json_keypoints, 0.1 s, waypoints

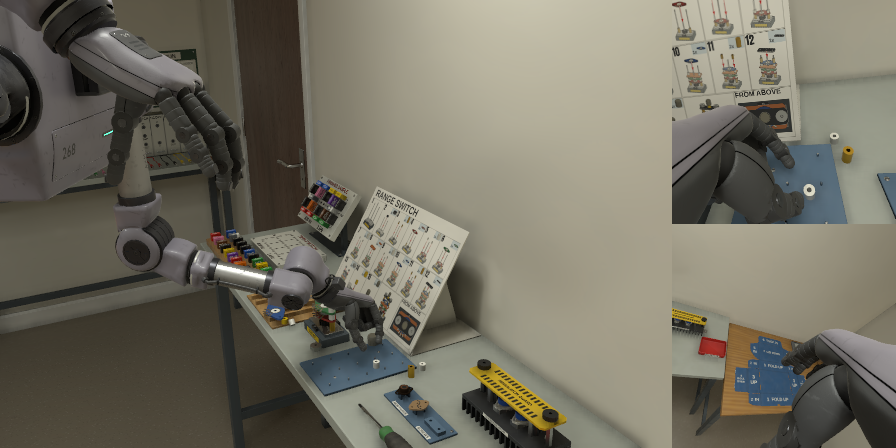R 325 -311 599, 0 0 -100, 100 0 0, 96, tips 15 -12 123, 26 105 124, 5 106 125, -16 106 122, -40 102 103. L 461 325 53, 29 -29 -91, -61 -79 5, 14, tips 15 -25 124, 22 -66 126, 5 -43 74, -11 -40 66, -27 -38 60. Base. Camera 554 -887 752, -12 94 -33, 99 11 -4
{"right": {"points": [325.2, -310.4, 718.9, 267.1, -310.5, 598.9, 383.1, -310.5, 598.8], "thumb": [15.0, -12.0, 123.1], "index": [25.9, 105.4, 124.4], "middle": [5.0, 106.3, 125.3], "ring": [-16.1, 106.2, 121.7], "little": [-39.7, 102.0, 103.2]}, "left": {"points": [425.9, 359.8, 162.2, 450.6, 311.8, 53.7, 471.5, 338.9, 51.8], "thumb": [15.3, -25.4, 124.4], "index": [22.1, -65.9, 125.8], "middle": [5.0, -43.5, 74.2], "ring": [-11.3, -40.3, 65.8], "little": [-27.1, -37.9, 59.6]}, "base": [0.0, 0.0, 0.000]}

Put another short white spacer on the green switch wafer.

{"right": {"points": [324.9, -310.5, 719.3, 266.8, -310.5, 599.3, 382.8, -310.5, 599.3]}, "left": {"points": [424.2, 356.3, 155.9, 451.2, 310.5, 47.5, 467.9, 331.8, 46.0], "thumb": [15.3, -26.4, 124.4], "index": [22.1, -65.9, 124.8], "middle": [5.0, -43.5, 75.2], "ring": [-11.4, -40.3, 65.9], "little": [-27.4, -37.8, 59.7]}, "base": [0.2, 0.1, 0.000]}
